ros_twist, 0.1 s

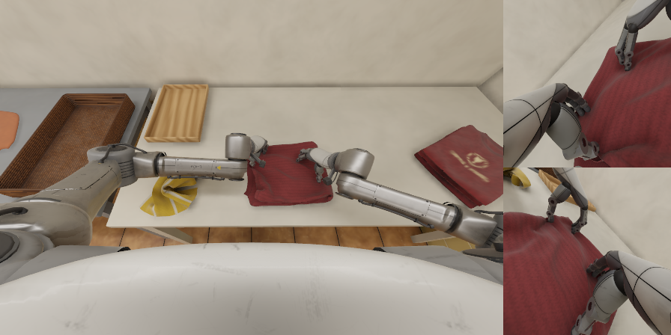R 480 -236 22, 2 1 -100, 86 51 2, 102, tips 9 -8 134, 25 111 135, 7 110 135, -11 104 131. L 537 -29 26, 1 -1 -100, -87 50 -2, 60, tips 12 -13 133, 24 -89 135, 7 -90 135, -11 -89 131. Base. Head 0 60. Camera 120 -1 675, 49 0 -87, 0 -100 0

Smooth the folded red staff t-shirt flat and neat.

right_twist: {linear: {x: 0.000, y: 0.000, z: 0.000}, angular: {x: 0.00, y: 0.00, z: 0.00}}
right_gripper: {position: 0.098}
right_thumb: {thumb_x: 0.000, thumb_y: 0.000, thumb_z: 0.000}
right_index: {index_x: 0.000, index_y: 0.000, index_z: 0.000}
right_middle: {middle_x: 0.000, middle_y: 0.000, middle_z: 0.000}
right_ring: {ring_x: 0.000, ring_y: 0.000, ring_z: 0.000}
left_twist: {linear: {x: 0.004, y: 0.069, z: 0.000}, angular: {x: 0.00, y: 0.00, z: 0.00}}
left_gripper: {position: 0.060}
left_thumb: {thumb_x: 0.000, thumb_y: 0.000, thumb_z: 0.000}
left_index: {index_x: 0.000, index_y: 0.000, index_z: 0.000}
left_middle: {middle_x: 0.001, middle_y: 0.010, middle_z: 0.000}
left_ring: {ring_x: 0.000, ring_y: 0.000, ring_z: 0.000}
cmd_vel: {linear: {x: 0.000, y: 0.000}, angular: {z: 0.00}}
head: {pan: 0.00, tilt: 0.00}
